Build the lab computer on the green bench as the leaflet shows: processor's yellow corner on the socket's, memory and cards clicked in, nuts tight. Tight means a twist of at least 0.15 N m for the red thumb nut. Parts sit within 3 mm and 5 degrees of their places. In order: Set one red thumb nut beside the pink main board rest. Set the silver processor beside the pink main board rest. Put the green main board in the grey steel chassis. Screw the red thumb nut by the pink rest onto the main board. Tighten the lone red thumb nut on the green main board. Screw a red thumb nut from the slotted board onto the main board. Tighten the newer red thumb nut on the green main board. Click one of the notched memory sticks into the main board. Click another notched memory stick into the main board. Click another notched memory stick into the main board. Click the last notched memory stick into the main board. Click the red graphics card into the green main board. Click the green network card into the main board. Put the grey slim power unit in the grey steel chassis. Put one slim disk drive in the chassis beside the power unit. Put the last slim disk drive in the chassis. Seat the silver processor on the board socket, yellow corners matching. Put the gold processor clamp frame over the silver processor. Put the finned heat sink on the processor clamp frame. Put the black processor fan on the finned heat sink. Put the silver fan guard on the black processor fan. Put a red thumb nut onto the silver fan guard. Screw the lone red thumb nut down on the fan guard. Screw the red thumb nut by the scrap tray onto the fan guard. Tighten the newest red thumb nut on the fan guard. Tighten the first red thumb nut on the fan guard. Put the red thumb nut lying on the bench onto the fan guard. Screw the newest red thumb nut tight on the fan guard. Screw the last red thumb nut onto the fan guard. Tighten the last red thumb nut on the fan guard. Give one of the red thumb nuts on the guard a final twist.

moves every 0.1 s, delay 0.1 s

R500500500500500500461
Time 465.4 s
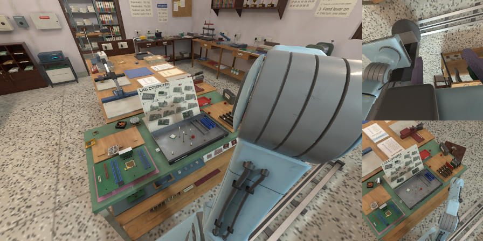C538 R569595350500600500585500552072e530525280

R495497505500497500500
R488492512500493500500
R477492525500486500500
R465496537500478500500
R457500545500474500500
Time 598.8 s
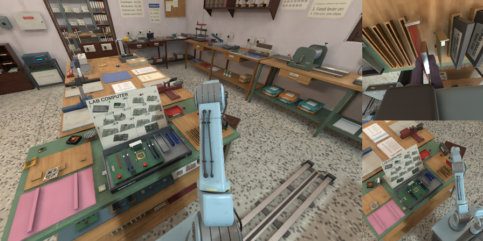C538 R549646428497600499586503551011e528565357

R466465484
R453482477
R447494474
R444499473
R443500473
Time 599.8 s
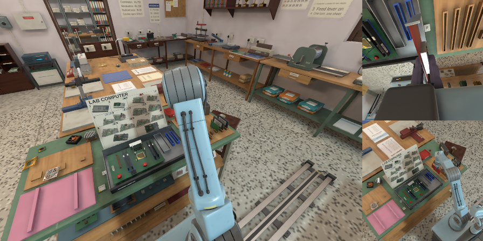C538 R498630404498600499586502551011e503544331

R443500473
R444500474
R444499473
R443499472
R443500473501500499500
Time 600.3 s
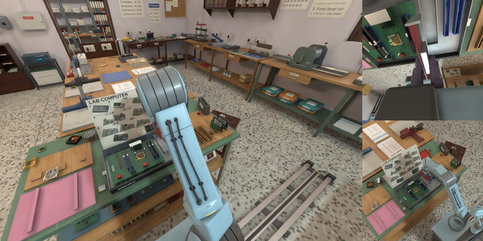C538 R467630389498600499586502551011e490542321

R444500474
R443500473500499500500
R445500473
R446502474
R450512476500500500500
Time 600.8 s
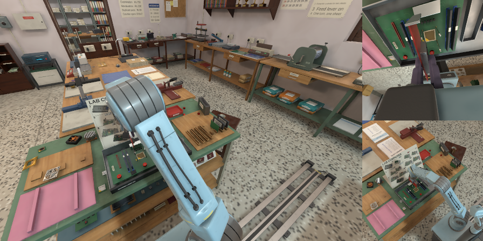C538 R435630374499600500586501551011e477545313

R457525479e470518493
R476537489
R493542497
R501535501
R501524500
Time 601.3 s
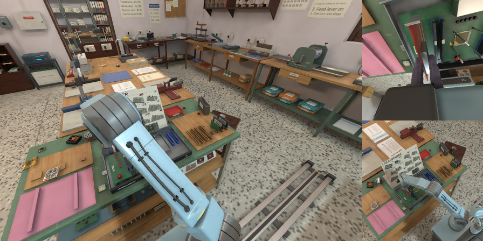C538 R417645366499600499586501551011e464554312

R501512500
hold
hold
hold
R500500500
R500502500
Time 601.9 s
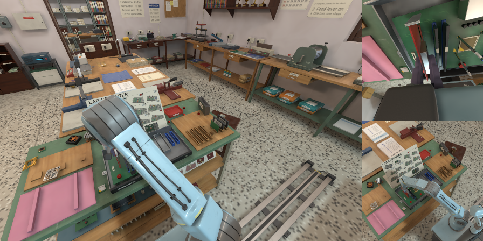C538 R418652366499600499586501551011e462557314

R500504500
R500505500
R500505499
R500505499
R500505500
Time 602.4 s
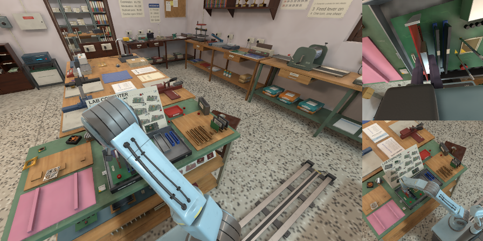C538 R418655366499600499586501551011e461557315

R500505500
R500505500
R500505500
R500506500
R500508500
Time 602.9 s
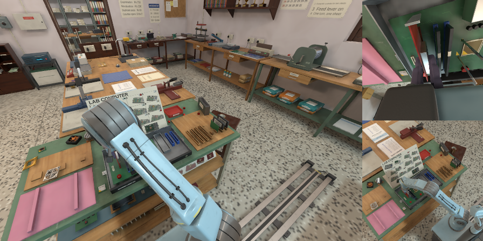C538 R417657366499600500586501551011e460558315

R500510500
R500512500
R499500500
hold
hold
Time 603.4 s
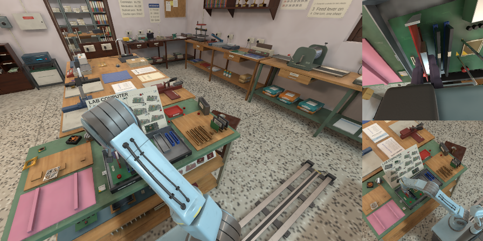C538 R418657366499600500586501551011e461558315

hold
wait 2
R500501500499500500510
R500501500499501500506
hold
R500500500500500500500
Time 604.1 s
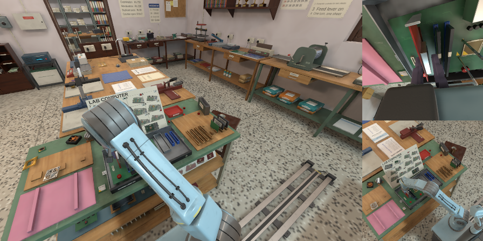C538 R418657366499600499586501551017e461559315

R500498500
R499493499
R499486499
R500481500
R500480500
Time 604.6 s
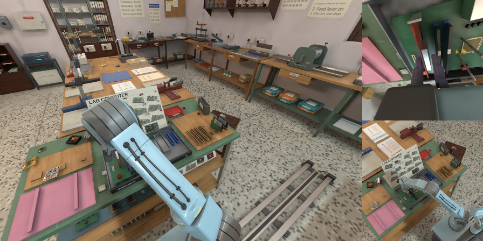C538 R417654365499600499586501551017e461557315

R500487500
R500496500
hold
hold
R504489502500500500495
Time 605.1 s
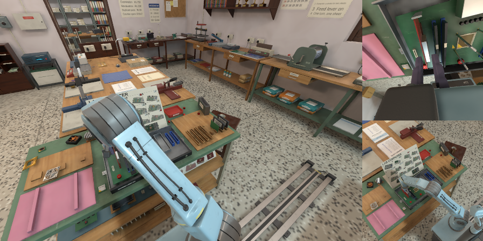C538 R417648365499600499586501551017e463555313

R512478505
R530481513
R548491521
R557497525
R558498525
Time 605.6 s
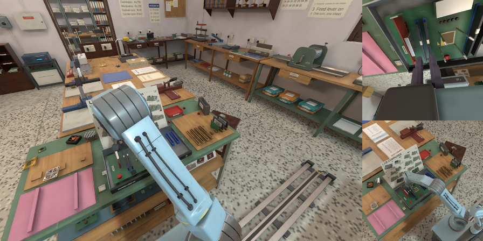C538 R430641371499600499586501551012e472549314

R557500524
R557500524
R557499524
R558500525
R558500525e520499515
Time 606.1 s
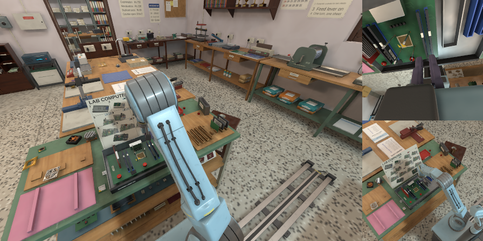C538 R462641384499600500586501551012e487544322

R557500524
R556500524
R558500526
R556500525
R558500525
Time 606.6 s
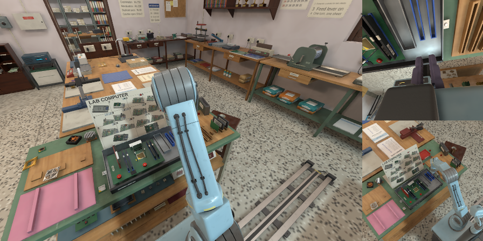C538 R493641398499600500586501551012e499545331

R558500524500501500500
R557500524
R557501525
R556500524
R557500525
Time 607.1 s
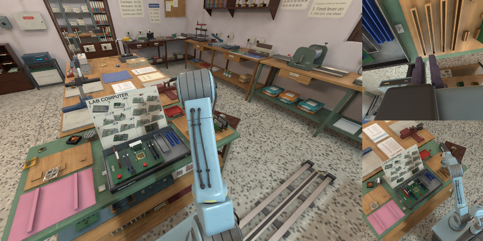C538 R525641411499600500586501550012e514550342

R557500525
R551501522
R545502519
R532506514e514517514
R518510508e507512510
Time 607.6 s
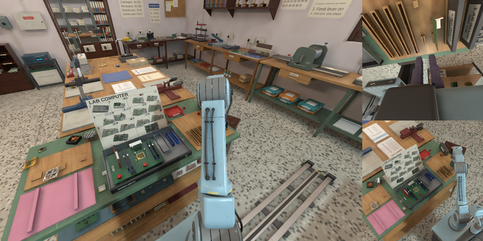C538 R555641424499600500586501550012e530560353

R506507503
hold
R500500500
hold
R500501500
R500506500
